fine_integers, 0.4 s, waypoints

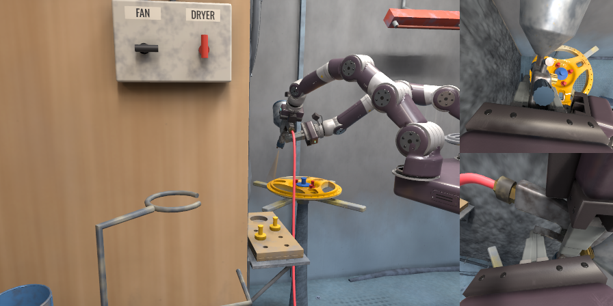R 614 195 242, 53 80 -27, 68 -22 70, 0. L 653 174 278, 54 -18 -82, -49 -86 -14, 27. Base. Camera -544 1225 473, 83 -52 -19, -53 -85 0
61408,19539,24211,-15157,-18933,-18254,0,65303,17371,27834,28602,-8292,9333,2733,0,0,0

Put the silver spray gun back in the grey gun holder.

64303,21156,24267,-14552,-18843,-18903,37,68329,18427,27219,28598,-8221,10163,0,-2,-18,-6
